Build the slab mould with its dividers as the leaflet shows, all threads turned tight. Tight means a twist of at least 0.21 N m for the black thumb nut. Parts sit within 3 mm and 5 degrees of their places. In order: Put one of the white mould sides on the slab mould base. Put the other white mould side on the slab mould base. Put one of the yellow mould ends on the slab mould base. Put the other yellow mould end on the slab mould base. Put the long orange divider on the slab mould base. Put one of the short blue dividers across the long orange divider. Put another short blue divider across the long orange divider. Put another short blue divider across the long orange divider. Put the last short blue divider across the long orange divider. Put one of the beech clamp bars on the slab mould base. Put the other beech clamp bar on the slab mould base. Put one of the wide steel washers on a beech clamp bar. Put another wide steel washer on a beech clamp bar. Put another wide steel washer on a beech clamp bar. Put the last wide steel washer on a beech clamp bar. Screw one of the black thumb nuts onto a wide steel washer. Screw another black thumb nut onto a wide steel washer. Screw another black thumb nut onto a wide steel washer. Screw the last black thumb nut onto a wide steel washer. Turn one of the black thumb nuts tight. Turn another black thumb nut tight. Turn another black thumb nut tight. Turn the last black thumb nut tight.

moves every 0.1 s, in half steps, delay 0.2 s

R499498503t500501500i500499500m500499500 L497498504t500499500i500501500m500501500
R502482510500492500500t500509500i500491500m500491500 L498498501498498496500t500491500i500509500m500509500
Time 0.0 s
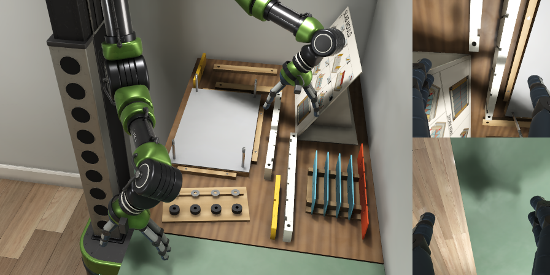C541 R458731414500600500599500484126t500425646i512574647m488574647e448667493 L560720533500600500401500516126t500575645i512426647m488426647e513638583

R511460519500478500500t500512500i500488500m500488500 L497496499497494493500t500488500i500512500m500512500
R526440541499458498500t500511500i500489500m500489500 L498494496494490487500t500489500i500511500m500511500
R547430567499438498500t500510499i500490499m500490499 L498490496493488486500t500489500i500511500m500511500
R564434594499424498500t500511500i500489500m500489500 L498488496492486482500t500489500i500511500m500511500
R579442611499416498500t500511500i500489500m500489500 L501486497490482478500t500489500i500511500m500511500
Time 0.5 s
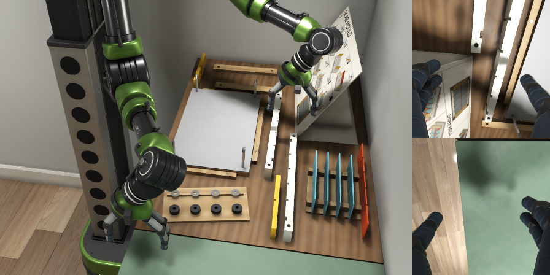C541 R460725417500600500600500498107t500437646i512561647m488561647e448668497 L560719532504600499401504512108t500563646i512438647m488438647e511641584

R585454621501412497500t500512500i500488500m500488500 L503486501487478473500t500489500i500511500m500511500
R589464624501412497500t500511500i500489500m500489500 L504484505486476469500t500489500i500511500m500511500
R591472628504412498500t500511500i500489500m500489500 L508482516484472461500t500489500i500511500m500511500
R593478629502414499500t500511500i500488500m500488500 L510480531481468456500t500489500i500511500m500511500
R594484630504414498500t500512500i500488500m500488500 L514478558477464451500t500489500i500512500m500512500
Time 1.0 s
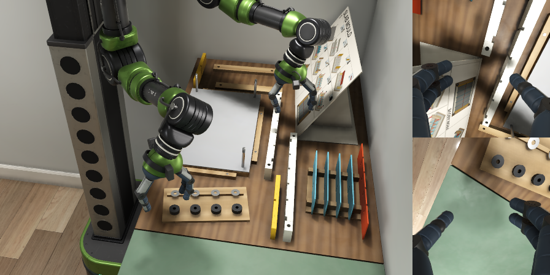C541 R477715439501600500585499553074t500454646i512545647m488545647e442671516 L562717532521597493402521498075t500547646i512454647m488454647e502651591

R594488630503414496500t500504499i500497499m500497499 L514478586475460447500t500496499i500503499m500503499
R595492632503414496500t500514497i500490498m500490498 L509478619475460446500t500486497i500511498m500511498
R596496634503414496500t500503500i500497500m500497500 L502480645478460448500t500496499i500503499m500503499
R598500633504414498500t500512498i500490499m500490499 L493486664481462454500t500487498i500510499m500510499
R597502631504414498500t500497501i500501501m500501501 L481492672485464463500t500503501i500499501m500499501
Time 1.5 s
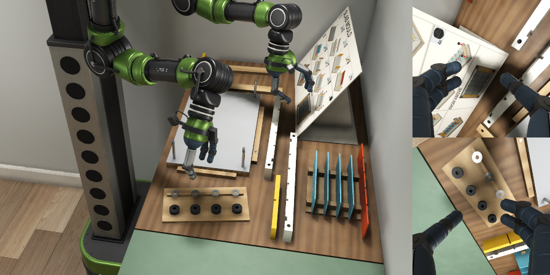C541 R497712467500600502535498594044t500470644i512531646m488531646e429671525 L565712549558581489421552466045t500530644i512469646m488469646e478668613

R599506631504414498500 L471500675486468471500
R597510631504414498500 L462504674491472480500
R599514631504414498500 L453510672494476487500
R599518631504414500500 L445514669497478495500
R599522631504414500500 L438520666500480504500
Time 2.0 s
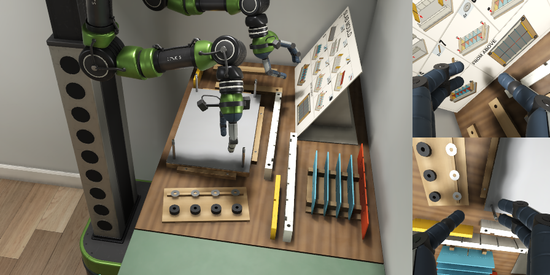C541 R517713493498600503476497597046t500468645i512531647m488531647e429671520 L561712584574567497442561446047t500533645i512468647m488468647e451671631

R596526630504414500500 L434524661500484515500
R595532628504412500500 L434528646502488528500
R594538626504412500500 L437532625503494539500
R592548620504412500500 L452530591503500545500
R586558612504416500500 L467526557504506547500
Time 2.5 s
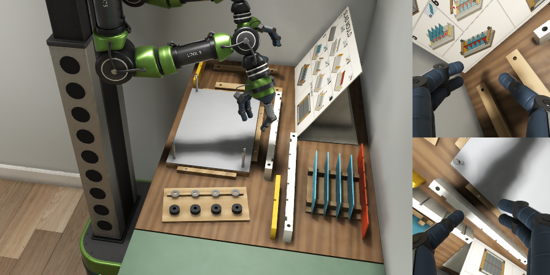C541 R536719518495600502425495566047t500467645i512532647m488532647e440671519 L548717615566575504441555440048t500533645i512468647m488468647e436669629

R569566591504424500500 L483518530503506539500
R551572567503438501500
R530560541502456499500
R514540520
L496498500
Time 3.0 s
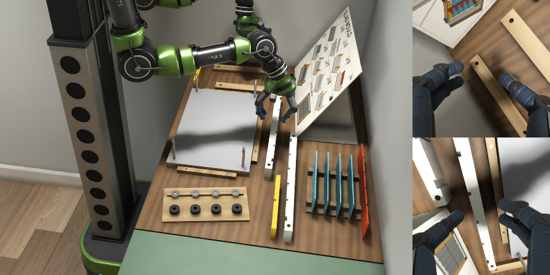C541 R548730535492600501403493525047t500467645i512532647m488532647e450671521 L544721622548588503429541443048t500533645i512468647m488468647e443670627

hold
hold
L500500500
R500502500t500504500i500495500m500495500
R498512501502500499500
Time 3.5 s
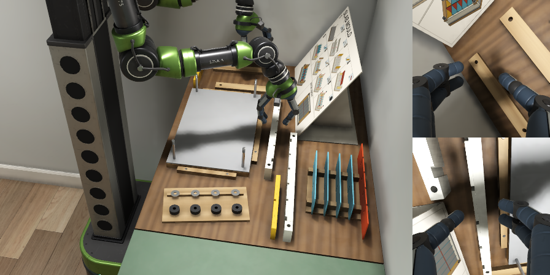C541 R550733537493600501402493518047t500467645i512532647m488532647e452671521 L543721622547588503429540443048t500533645i512468647m488468647e443670627

R498524501t500504500i500495500m500495500
R496534500t500504500i500495500m500495500
R497538499t500504500i500495500m500495500
R497536499t500504500i500495500m500495500
R500528500t500504500i500495500m500495500
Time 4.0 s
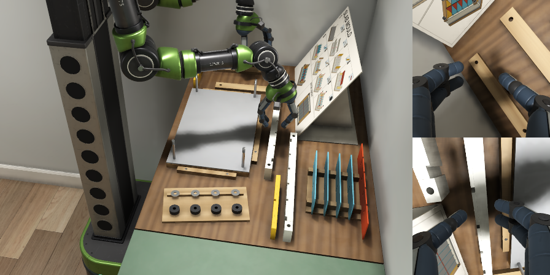C541 R550737537493600501402493518036t500472645i512525647m488525647e452671521 L544721623547588503429540443048t500533645i512468647m488468647e444670627

R498518501t500504500i500495500m500495500
Rt500504500i500495500m500495500
Rt500504500i500495500m500495500
Rt500504500i500495500m500495500
Rt500504500i500495500m500495500
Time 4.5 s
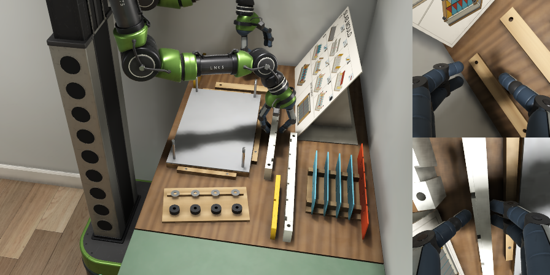C541 R550742537493600501402493518022t500479645i512518647m488518647e453671521 L544721622547588503429540443048t500533645i512468647m488468647e444670627

Rt500504500i500501500m500501500
Rt500505498i500496498m500496498
R497496499t500515494i500488495m500488495
R497478499t500523488i500480491m500480491
R498456501t500524488i500479491m500479491
R500426504t500524488i500479491m500479491
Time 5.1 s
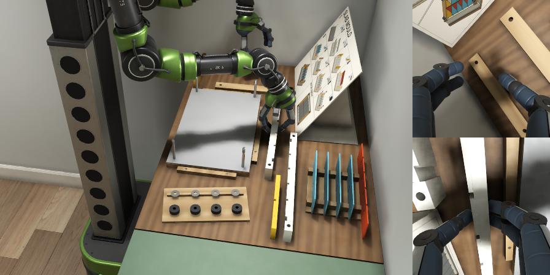C541 R550742537493600501402493518016t500482645i512515646m488515646e453671521 L544721622547588503429540443048t500533645i512468647m488468647e444670627

R494402511
R482378524500498500500
R463366535
R426372546
R390392549501498502500
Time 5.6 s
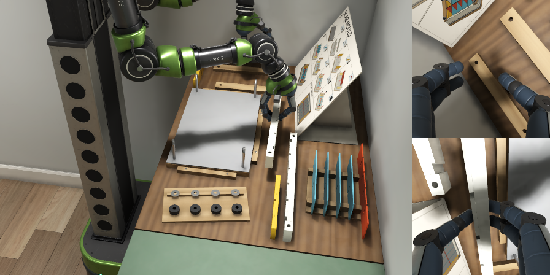C541 R549729538494600502402494518014t500484644i512515646m488515646e451671521 L544721622547588503429540443048t500533645i512468647m488468647e444670627

R356424545
R335450535
R326474524
R322492515
R323506508498498501500
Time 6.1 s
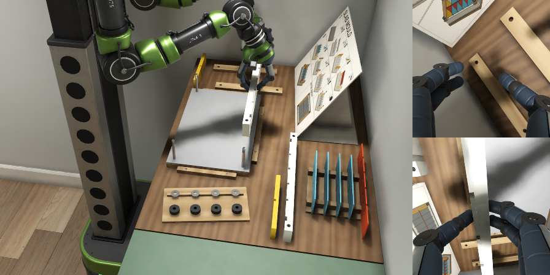C541 R529709547494600502402494516014t500484644i512514646m488515646e437671517 L544721623547588503429540443048t500533645i512468647m488468647e444670627

R329518503
R347526499
R370532495501500502500
R402538493
R431540495
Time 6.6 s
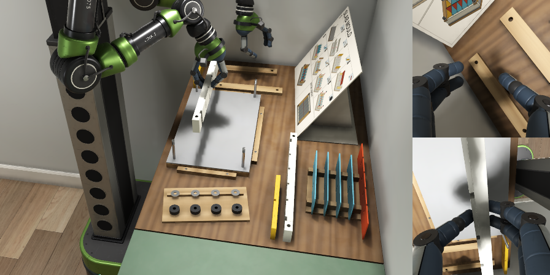C541 R495710549494600501401494516014t500484644i512515646m488515646e414665498 L544721622547588503429540443048t500533645i512468647m488468647e444670627

R459530497
hold
hold
hold
hold
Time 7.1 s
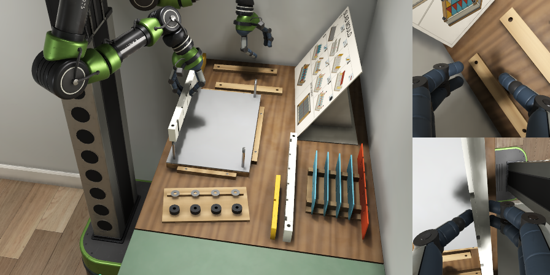C541 R481717548493600501401493516014t500484644i512515646m488515646e411660484 L544721622547588503429540443048t500533645i512468647m488468647e444670627

hold
hold
R498498501
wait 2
R498504501499500503500
R499510503498500505500
R499514503
R499516503
R498518501
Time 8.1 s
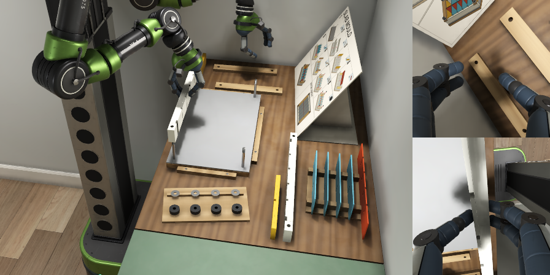C541 R480718548492600501402492516014t500484644i512515646m488515646e412660485 L544721622547588503429540443048t500533645i512468647m488468647e444670627

R498520501
R498522501
R498522501
R498516501
hold
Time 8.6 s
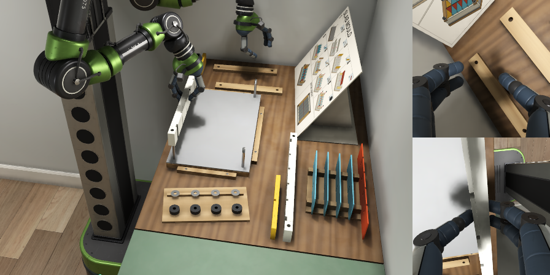C541 R480722549491600501402491516014t500484644i512514646m488515646e412661486 L544721622547588503429540443048t500533645i512468647m488468647e444670627

hold
hold
hold
R500516500t500522489i500479490
R502532499501500502500
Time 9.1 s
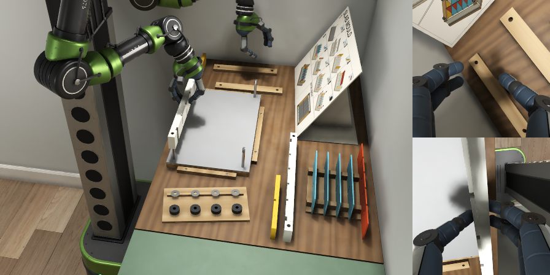C541 R480724549491600501402491516014t500484644i512515646m488515646e412661486 L544721622547588503429540443048t500533645i512468647m488468647e444670627

R501548497
R500554500
R497554499
R498550501
R498534501
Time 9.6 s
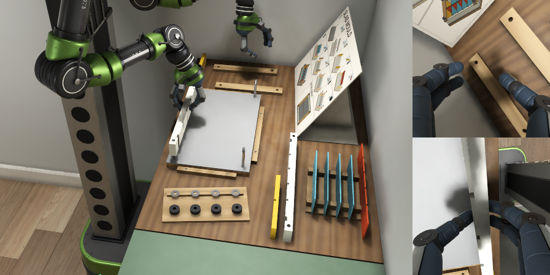C541 R481732549490599501402490516014t500484644i512514646m488514646e412661487 L544721622547588503429540443048t500533645i512468647m488468647e444670627

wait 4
R497502499t500512496i500489496m500489496
Rt500501500i500499500m500499500
Rt500499500i500501500m500501500
Rt500497500i500503500m500503500
Rt500497500i500504500m500504500
Rt500497500i500504500m500504500
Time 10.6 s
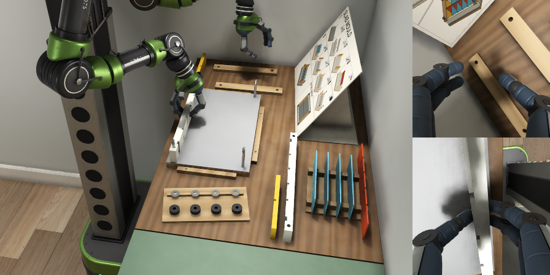C541 R480737549490599501402490516016t500482644i512516647m488516647e413662488 L543721622547588503429540443048t500533645i512468647m488468647e444670627

R500500500t500497500
Rt500498500i500504500m500504500
hold
Rt500499501
Rt500499501
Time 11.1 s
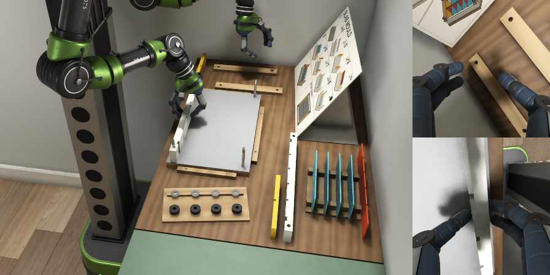C541 R480737548490599501402490516026t500478644i512521646m488521646e413662488 L544721622547588503429540443048t500533645i512468647m488468647e444670627

hold
R498488501
R498468501
R505448496498500501500
R517436485494500501500
R538442469489500501500
R563458451485500500500
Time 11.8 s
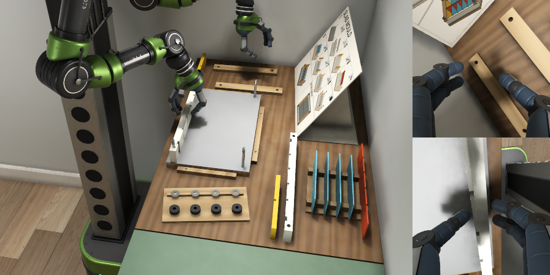C541 R481732548490599501402490516029t500476645i512522647m488523647e412662488 L544721622547588503429540443048t500533645i512468647m488468647e444670627

R586476433481500502500
R604488420478500501500
R617496410477500502500
R626500401476498500500
R632502396474498501500
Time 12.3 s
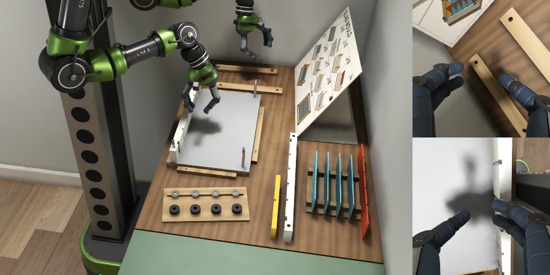C541 R495726537488599490402490517029t500476645i512523647m488523647e411666503 L543721622547588503429540443048t500533645i512468647m488468647e444670627

R635506393474498501500
R637508392474500501500
R635512393474500501500
R635514393474500501500
R633516393474500501500
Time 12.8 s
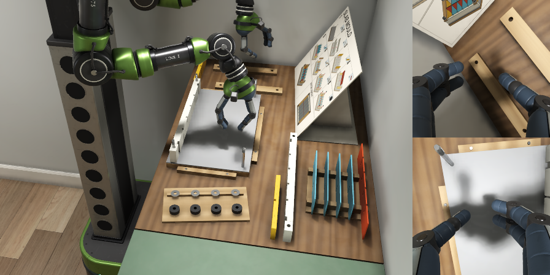C541 R522727516487596474402491518029t500476645i512523647m488523647e430671517 L544721622547588503429540443048t500533645i512468647m488468647e444670627

R629518398476500500500
R620522406476498500500
R600524422478498499500
R578528439480498500500
R550524461
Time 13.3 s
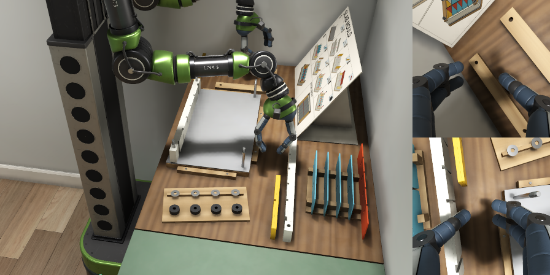C541 R548730495485590459402492519029t500476645i512523647m488523647e455670519 L544721622547588503429540443048t500533645i512468647m488468647e444670627

R526516479491500500500
R510506493
hold
hold
hold
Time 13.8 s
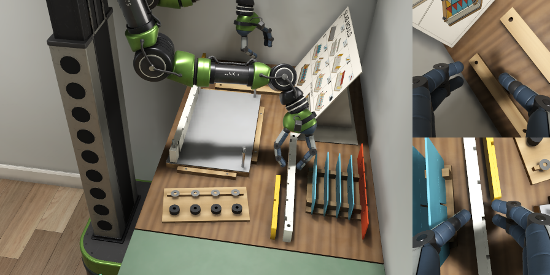C541 R556734488484586452402493520029t500476645i512523647m488523647e463669519 L544721622547588503429540443048t500533645i512468647m488468647e443670627

R500516500501498497500
R500534500
R499546498
R497546499
R498532501
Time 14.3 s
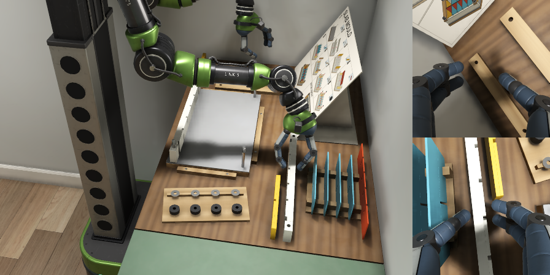C541 R557737488486586452402494519029t500476645i512523647m488523647e463668519 L544721622547588503429540443048t500533645i512468647m488468647e444670627

hold
R498506501
hold
hold
hold
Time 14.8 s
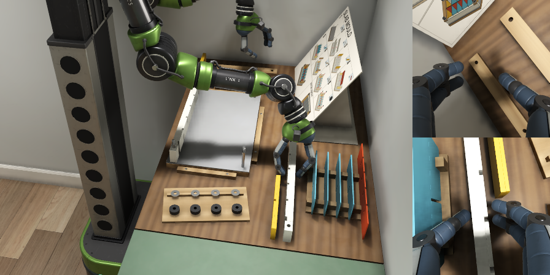C541 R557742488486586452402495519029t500476645i512523647m488523647e464668519 L544721622547588503429540443048t500533645i512468647m488468647e444670627

Rt500505500i500495500m500495500
hold
Rt500505500i500495500m500495500
Rt500501500i500495500m500495500
Rt500499500i500495500m500495500
Ri500495500m500495500
